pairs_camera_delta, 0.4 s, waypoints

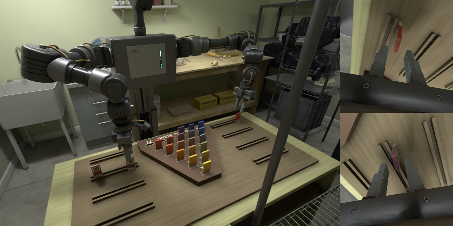R -165 168 714, 4 89 46, 19 45 -87, 30. L 395 -21 1021, -17 93 33, 54 37 -76, 29. Base. Camera 571, -4 -89 -46

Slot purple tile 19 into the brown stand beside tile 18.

R: position x=+3 y=+26 z=+14 rotation rx=+0.0 ry=-0.9 rz=-0.5 | L: position x=+0 y=+0 z=+0
